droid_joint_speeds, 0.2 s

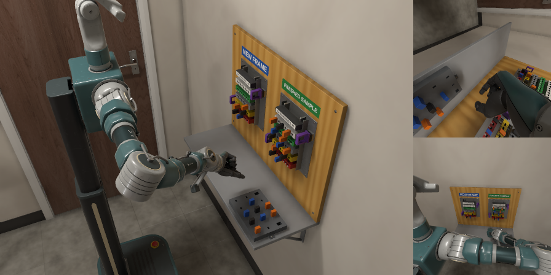R joints 22 95 -57 130 28 -17 -39, 436 -297 1030, 80 -26 -54, 4 92 -38, 9, tips 15 30 124, 15 64 125, 6 43 74, -10 40 66, -21 39 59. Torso joints 837. Base. Camera 10 -1183 1974, 26 74 -62, 94 -35 -3

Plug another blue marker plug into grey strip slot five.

[-0.59, 0.11, 0.67, -0.34, 2.22, -0.08, -1.77, 0.90, 0.000, 0.000, 0.000, 0.000, 0.000, 0.000, 0.000, 0.000, 0.000, 0.000, 0.000, 0.000, 0.000, 0.000, 0.000, 0.000, 0.000, 0.000, 0.00]
